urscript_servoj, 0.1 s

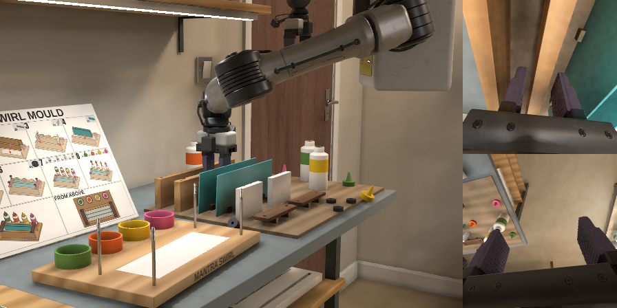R joints 32 131 -38 130 118 -70 40, 250 -500 396, 0 0 -100, -49 -87 0, 94. L joints 71 20 -98 96 70 -78 -38, 469 28 84, 0 0 -100, -89 46 0, 36. Torso joints 620. Base. Camera 305 1608 388, 8 -98 -16, -100 -8 0
servoj([0.5515, 2.2874, -0.6635, 2.2655, 2.0573, -1.2197, 0.6970]) # right
rq_move(0) # right
servoj([1.2358, 0.3474, -1.7073, 1.6716, 1.2254, -1.3632, -0.6702]) # left
rq_move(156) # left
set_torso([0.620])
set_base([0.000, 0.000, 0.0000])

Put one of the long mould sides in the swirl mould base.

servoj([1.2162, 0.3424, -1.7164, 1.6509, 1.2071, -1.3442, -0.6776]) # left
set_base([0.000, 0.000, 0.0002])
